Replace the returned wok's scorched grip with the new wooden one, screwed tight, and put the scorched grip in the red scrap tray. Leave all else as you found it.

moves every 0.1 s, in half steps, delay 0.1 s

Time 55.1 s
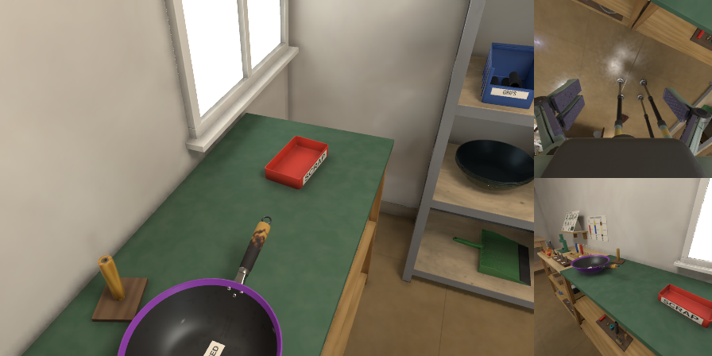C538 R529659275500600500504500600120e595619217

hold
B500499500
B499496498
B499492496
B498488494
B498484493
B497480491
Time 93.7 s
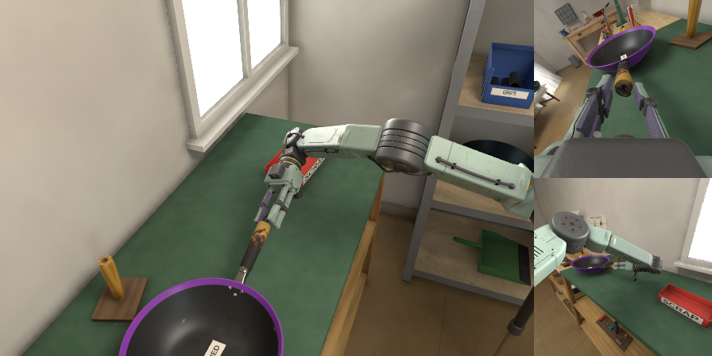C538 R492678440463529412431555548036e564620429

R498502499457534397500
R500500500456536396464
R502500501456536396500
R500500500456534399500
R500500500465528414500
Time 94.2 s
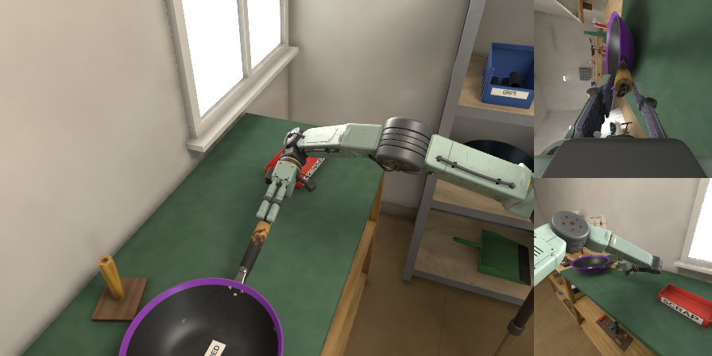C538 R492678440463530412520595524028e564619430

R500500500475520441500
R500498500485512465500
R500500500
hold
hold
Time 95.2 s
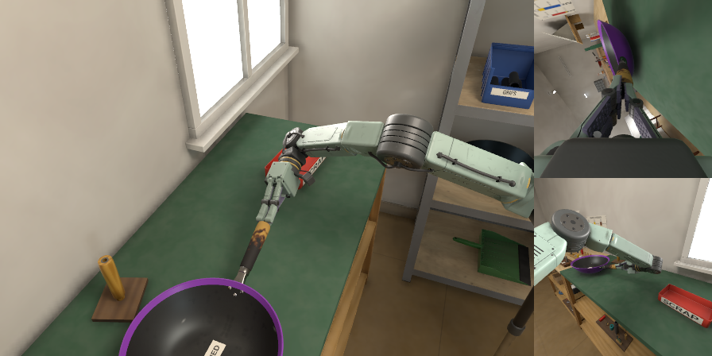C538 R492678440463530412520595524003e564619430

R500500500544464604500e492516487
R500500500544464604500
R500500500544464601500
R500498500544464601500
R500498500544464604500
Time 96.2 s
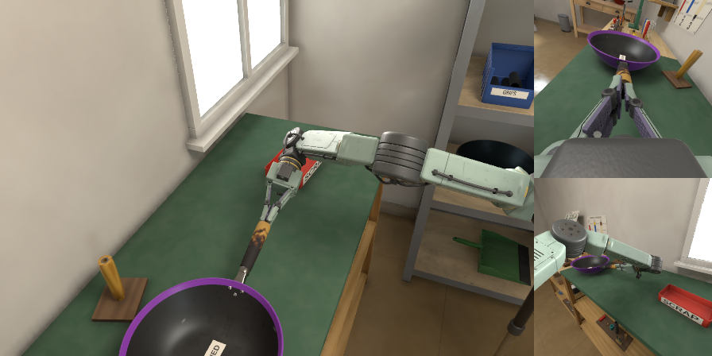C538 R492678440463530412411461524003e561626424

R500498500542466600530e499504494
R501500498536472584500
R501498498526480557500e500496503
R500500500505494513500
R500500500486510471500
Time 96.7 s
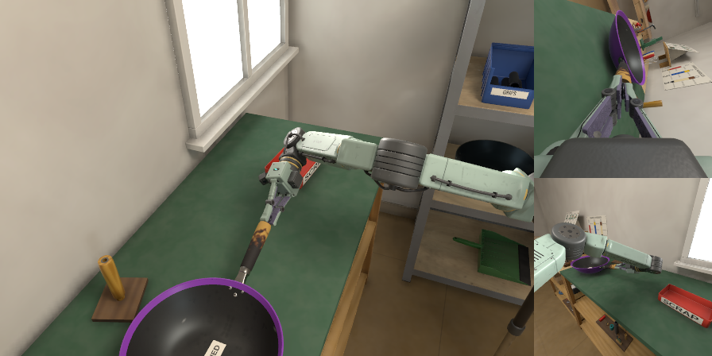C538 R492678440463530412455411489004e561627423

R502502501472524432500
R500500500462530408500
R500498500457534397500
R500500500456536396500
R500502500456536396500
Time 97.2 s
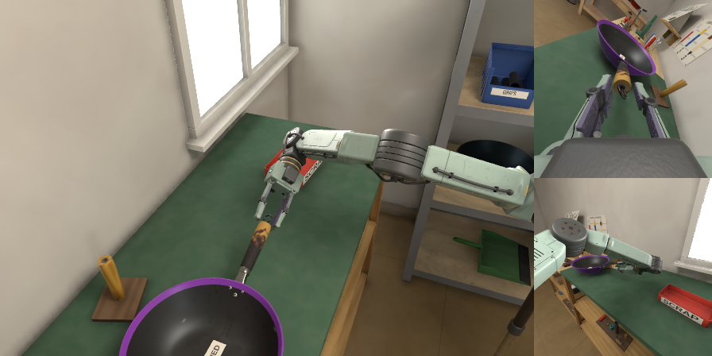C538 R492678440463530412411460524036e563623427

R499500502456534396500
R500500500455534393500
R500500500457534397500
R500500500457536397500e497502493
R500500500456536396500
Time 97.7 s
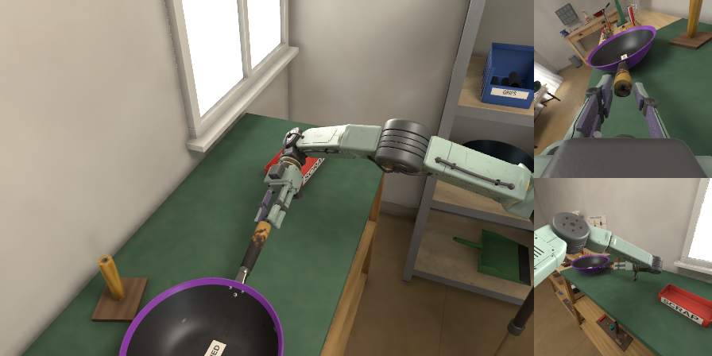C538 R492678440463529412431554547036e564621429

R501500498456536396500
R502500501456536396464
R500498500456534396500e503496507
R500500500456534399500
R500502500464528416500
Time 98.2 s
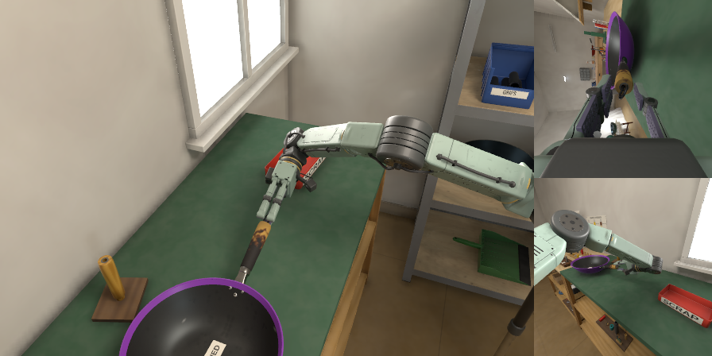C538 R492678440463529412519595524036e564619430

R499500502475520441500
R499500502495504487500e494514488
R500500500514490529500
R501502498530476569500
R500498500538468592500e493516485
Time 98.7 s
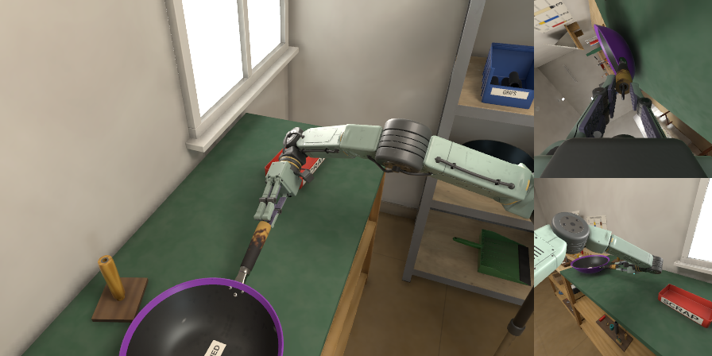C538 R492678440463530412537591515014e563621428

R500500500543466603500
R498500499543466603500
R500500500544466604500
R500500500544464604500e499506492
R500500500544464604500
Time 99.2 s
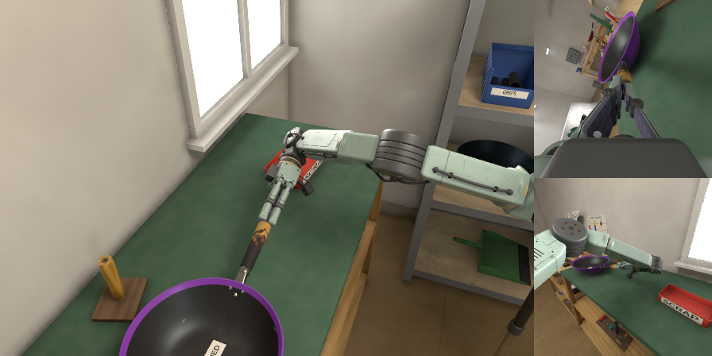C538 R492678440463530412447571546003e562625425

R500500500544464604500
R500500500544464604500
R500500500544466604500e497506493
R500502500544464604500e500500500
R500500500546464605500
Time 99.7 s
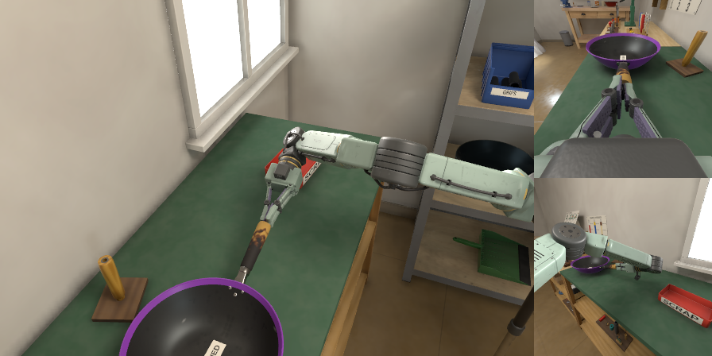C538 R492678440463530412408480532003e561627424

R500500500543464603500e502500501
R500500500542466600530
R500500500536472584500e502496501
R501502498525480559500
R500500500505494513500
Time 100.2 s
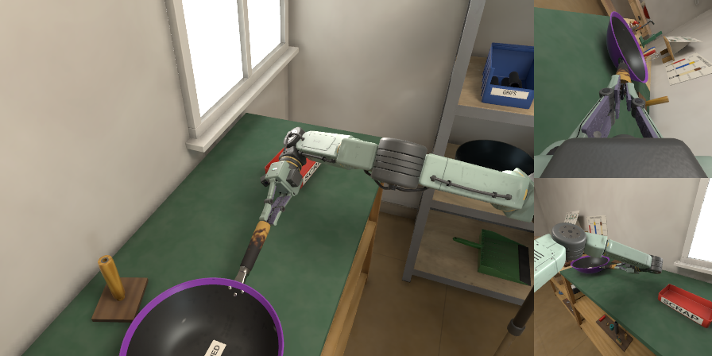C538 R492678440463530412452413491016e561627424

R500500500487508469500
R500498500472524432500
R500500500461532409500
R500500500456536399500
R500500500456534396500
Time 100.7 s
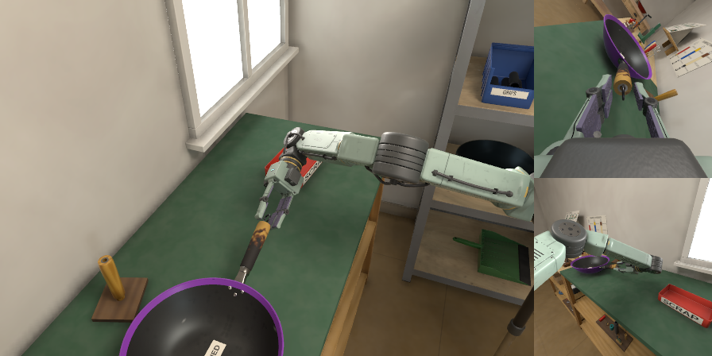C538 R492678440463529412419443515036e562624426

R500500500457534397500
R499500502457534397500
R500500500456534396500
R500500500457534397500
R500500500457536397500e498502496
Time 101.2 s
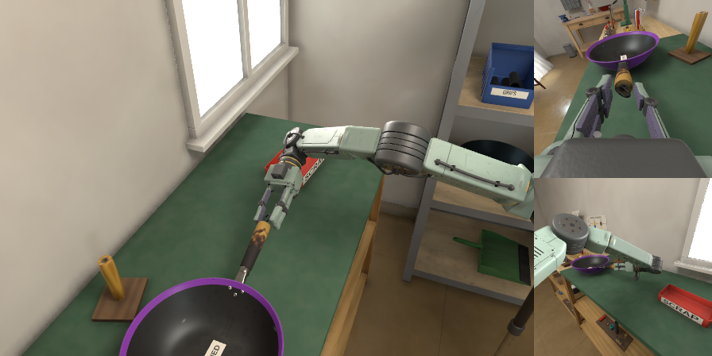C538 R492678440463529412420538546036e564621429

R500498500457536397500
R501500498456536396500
R500500500456534396464
R500500500456534396500
R500500500458534400500
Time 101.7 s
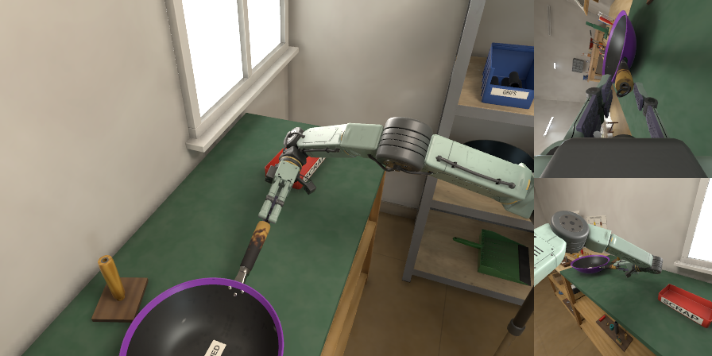C538 R492678440463530412500595532036e564619430

R500500500465528417500
R502500501473522437500
R499500502485512465500
hold
hold
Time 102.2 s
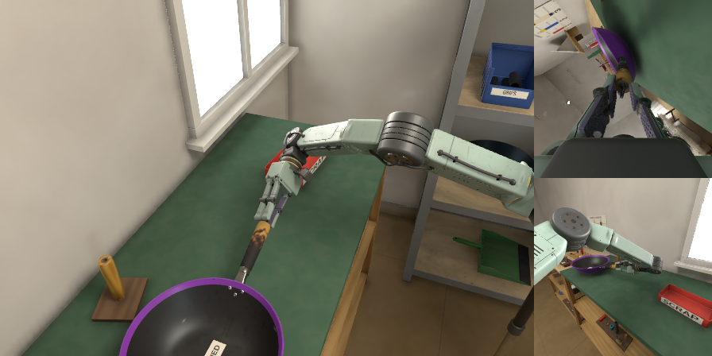C538 R492678440463530412555583505013e565618431

hold
R500500500500500500500
hold
hold
R500500500508494520500e489518480
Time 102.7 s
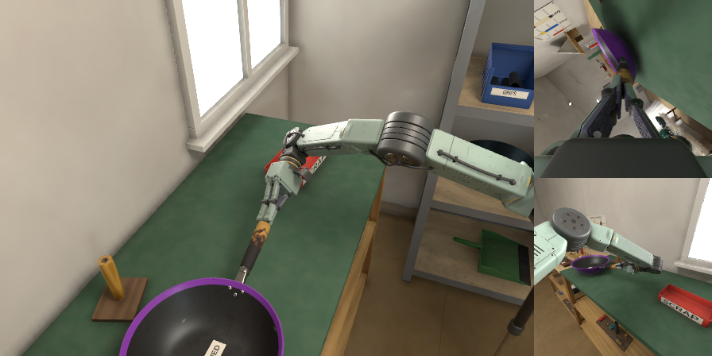C538 R492678440463530412555583505003e565618431

R500500500519486543500
R501500498526480560500e489520480
R501500498529476567500
R500500500530476572500
R500500500530476572500
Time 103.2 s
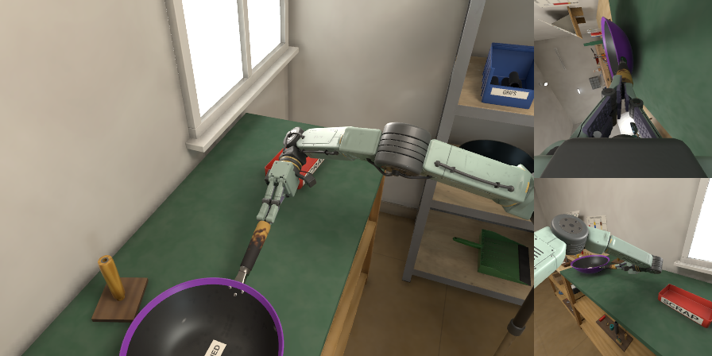C538 R492678440463530412513595527003e563622427

R500500500530476572500
R500500500531476571500
R500500500527478565500
R500500503524480556500
R502498504517486539500
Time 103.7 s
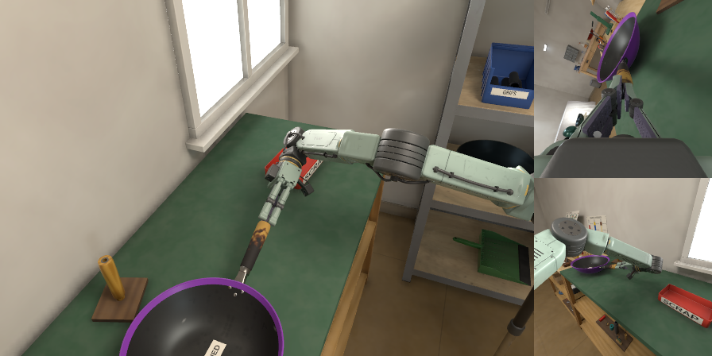C538 R492678440463530412451574546003e562624426

R503496507511490527500
R503498507
R503498507502498504500
hold
hold
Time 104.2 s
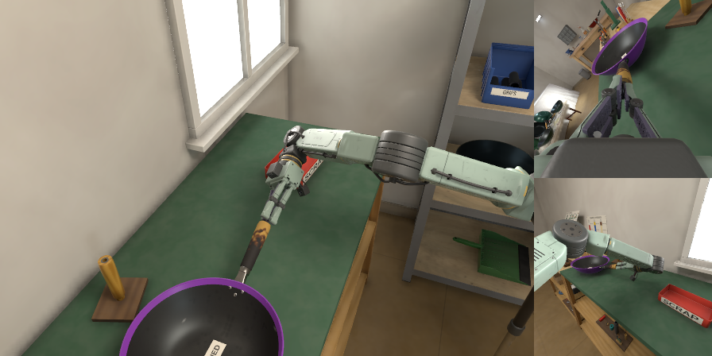C538 R493677442464530412437561547003e562625426

hold
R503498507
R507496515
R513490531e504492525
R519486543e508486537
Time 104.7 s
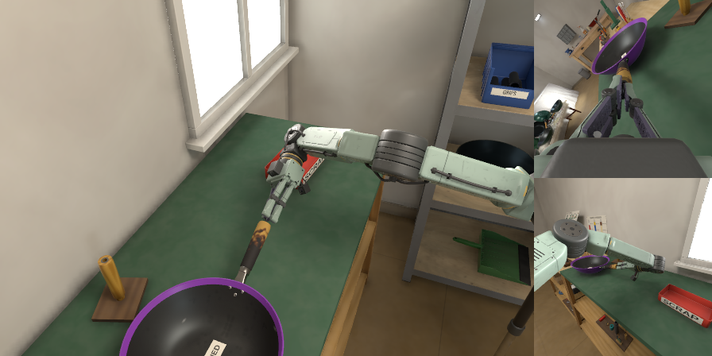C538 R494677444463530412437561547003e562624428

R524482556e513480551
R527480563e519478557
R530478569e523478565
R530478572e525482569
R531476575e530482569
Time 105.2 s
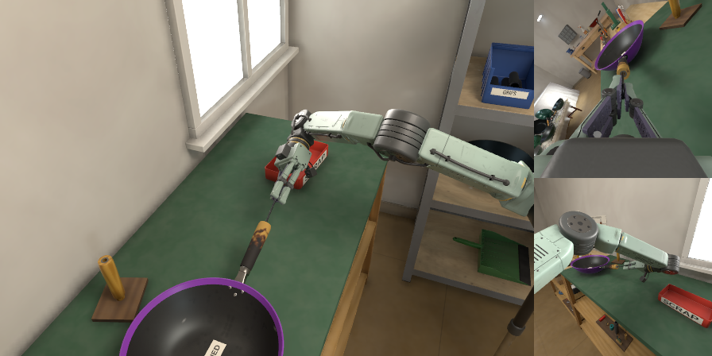C538 R500672459463530412437561547003e567619443

R526476574501502498500e527488565
R497472574514508490500e514500539
R468468570527514479500e506504519
R451462553537520472500e502492494
R452458537539526471500e498482472
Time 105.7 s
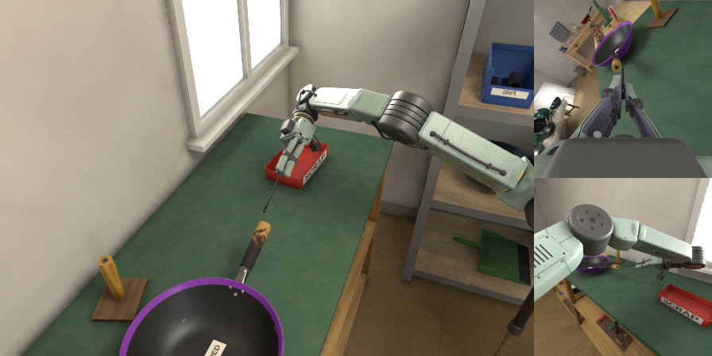C538 R500665478462544419446561558003e571618453

R461450514539528471500e492474445
R470446498541528470500
R475442483542530471500
R487442474540530474500e499464407
R497440462539530476500e495478392
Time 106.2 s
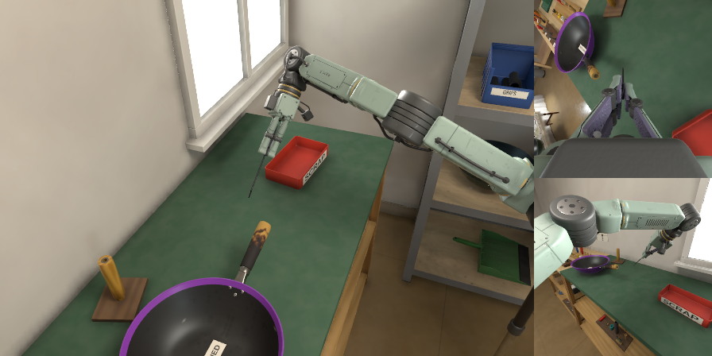C538 R492652479462578450478545587003e570610435

R505438450539530476500e492494382
R515438440538530477500e493506381
R521436432537530479500e504508383
R530440426534528482500
R535452429530524485500
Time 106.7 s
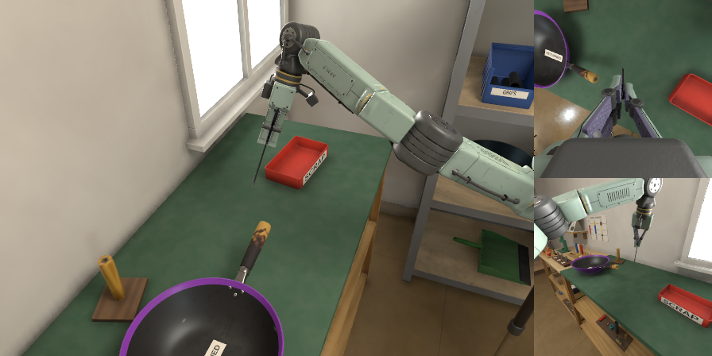C538 R495636466470595489510514599003e570609406

R523478453520514489500
R507506480
R498520499501502498500
R497516500
R500506497500500500500
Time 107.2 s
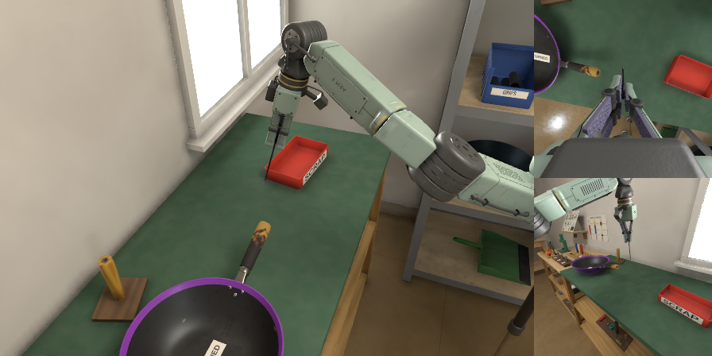C538 R499633458475597504520501598003e572611396

R498504499
hold
hold
hold
hold
B502503500
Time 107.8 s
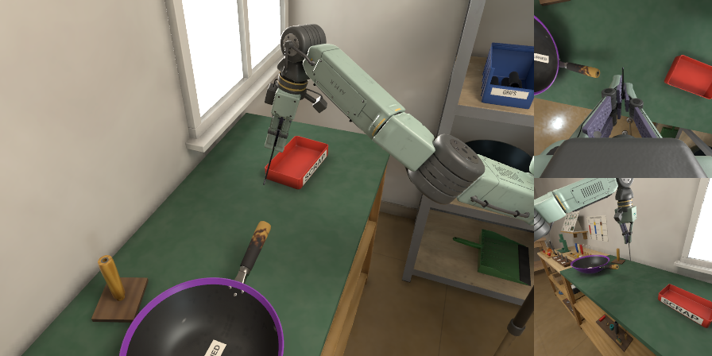C538 R499634458475597503519502598003e572611396

B505507500
B508512500
B512517500
B515521500
B519526500
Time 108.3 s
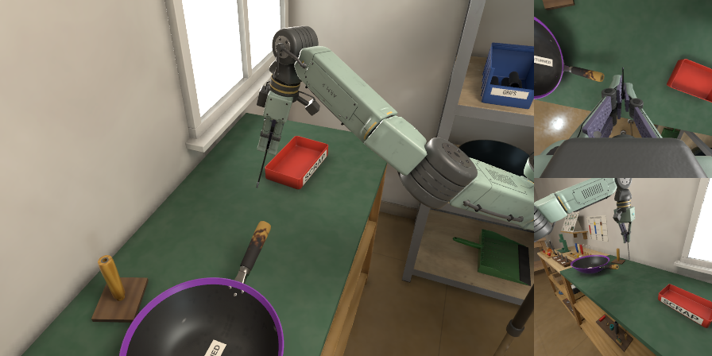C538 R492634453475597503519502598003e565611392

B521530500
B524534500
B526537500
B528540500
R500500500 B529542500
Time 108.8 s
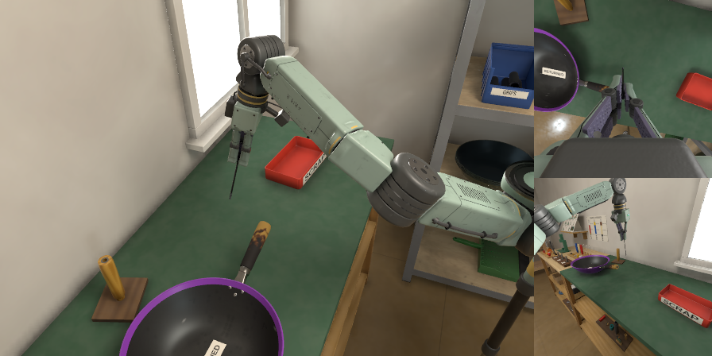C538 R474634442475597503519502598003e547611380

B531544500
B532545500
B533546500
B533547500
B532546500
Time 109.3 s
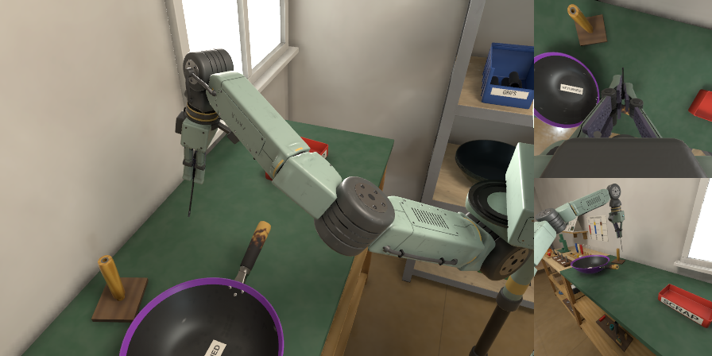C538 R450634427475597503519502598003e523611365

B532545499
B530543499
B529541500
B527538500
B525535500
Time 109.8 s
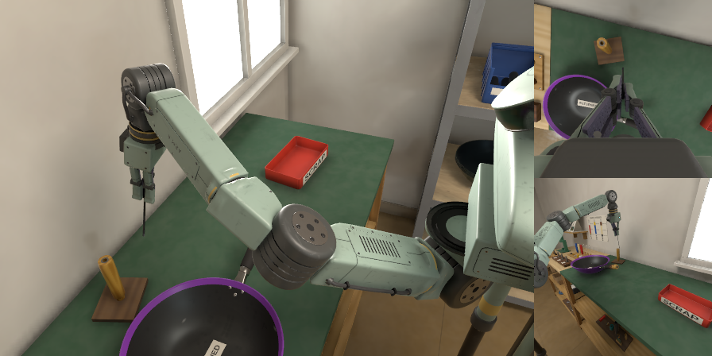C538 R429634414475597503519501598003e504611354

B522532500
B519528500
B516523500
B513518500
B511514500
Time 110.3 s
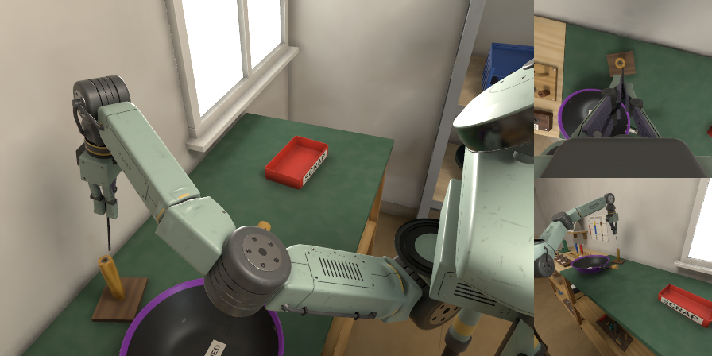C538 R413634404475597503519501598003e486611342

B507510500
hold
hold
hold
hold
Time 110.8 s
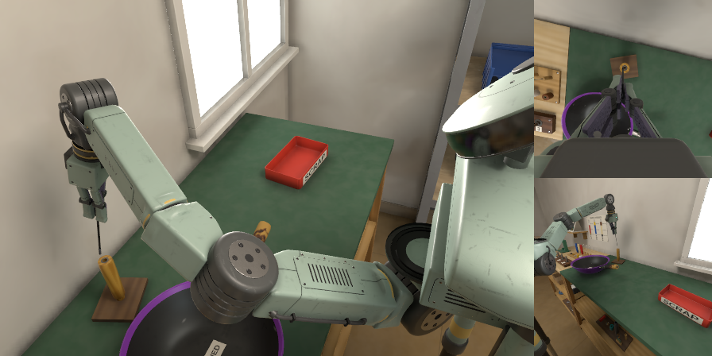C538 R411634402475597503519502598003e484611341

hold
hold
hold
R499502502
R498506503500500497500
R497514505501500496500
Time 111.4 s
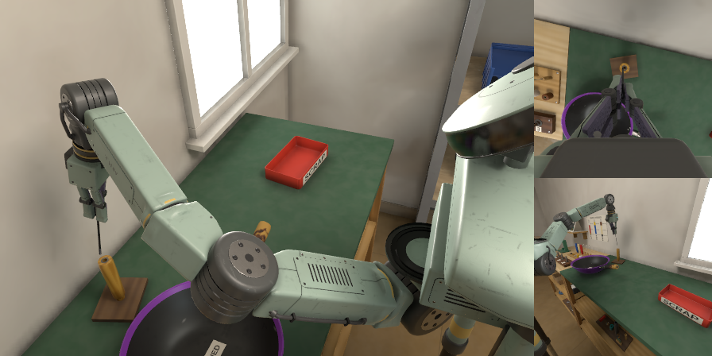C538 R411634402476597503519502598003e483611341

R494518505499500494500
R491522506499500492500
R489520505499500492500
R486520502500500490500
R486518500498500489500
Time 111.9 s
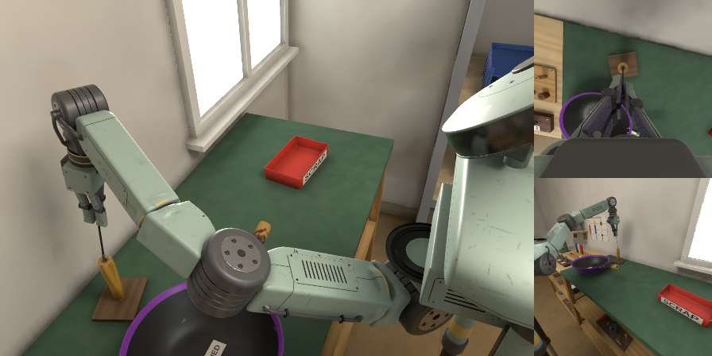C538 R408639404483598503519501598003e480614346

R486520502498500486500
R483526503498500486500
R482538505498500486500
R482550502496500488500
R486562502497500491500
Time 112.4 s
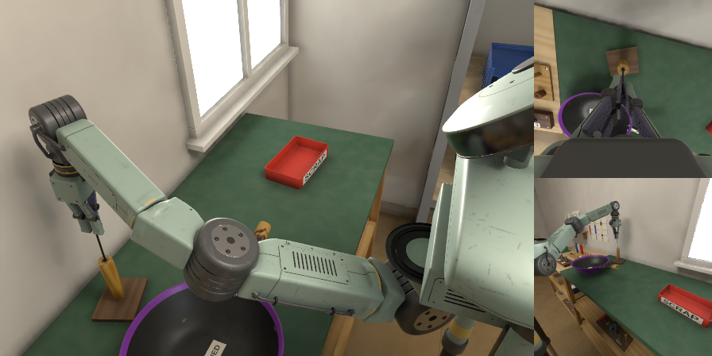C538 R404648404495600501520500598003e476619356

R490570500499498494500
R494570501501500496500
R496564499501500496500
R497548500
R500530500500500500524
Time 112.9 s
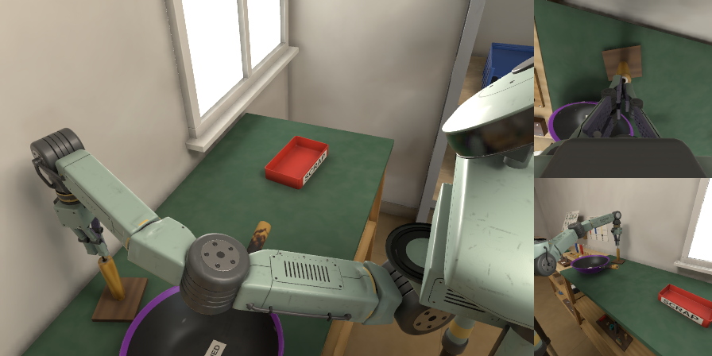C538 R402664404500600500519500598003e473627354

R502516501
R500510500
R499506502
R500502500
hold
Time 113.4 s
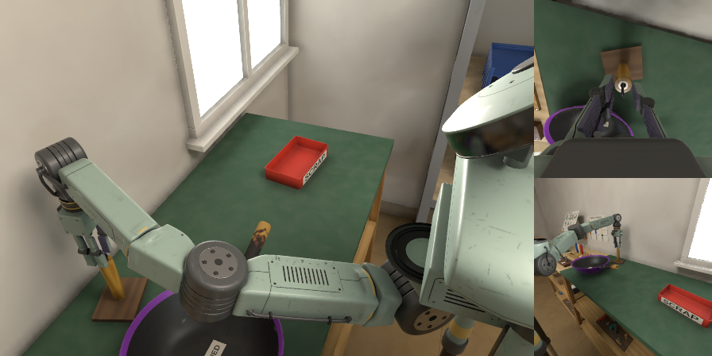C538 R402667405500600500519500598030e473628353

hold
R500500500
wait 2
R500494500
R500484500500500500536
R500468500
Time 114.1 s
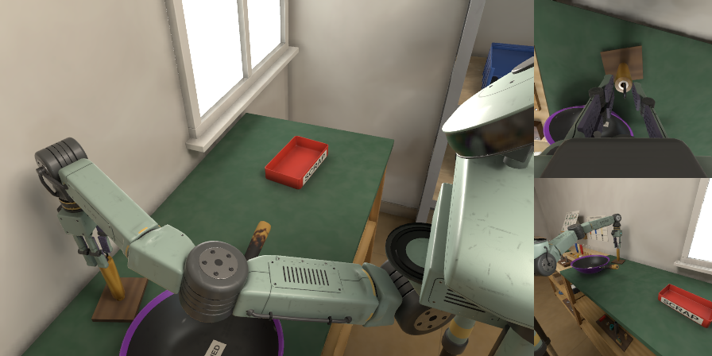C538 R402666404500600500519500598030e473627353

R506454502499502502500
R529450508495516507500
R554454513494532513500
R575466518490542518500
R583482521487546518500
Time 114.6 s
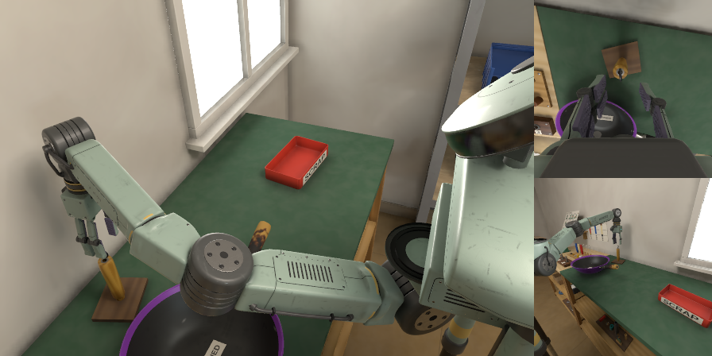C538 R410655406493600497534505594062e477620347

R587496522486548517500
R587502522486548517500
R590504521483548517500
R592506522483546517500
R593512524481548516500
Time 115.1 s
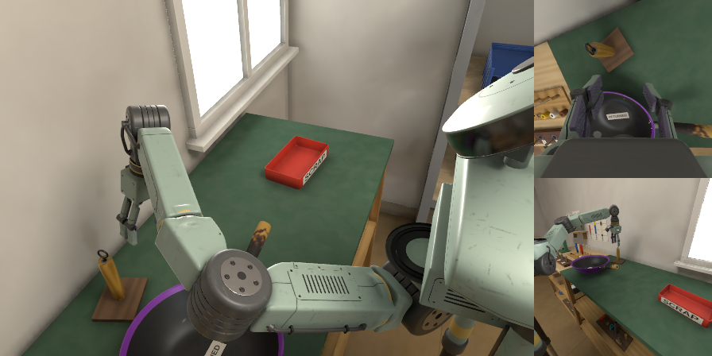C538 R432654412473596491566525571066e483615336

R593514524481546513500e500508490
R593514524478544514500e492514501
R595516525478544514500
R598518524477544516500
R600520524478540514500
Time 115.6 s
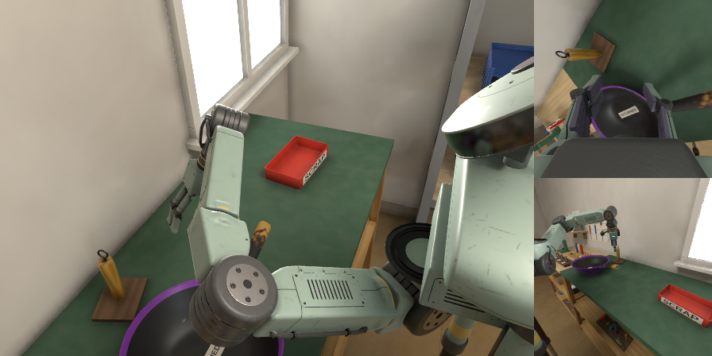C538 R456658418455589488582546533066e484614336

R600524524476538513500
R603526523476536513500
R603528523478532511500e486490569
R600530521481526509500e477508582
R587530519487520505500e483504581
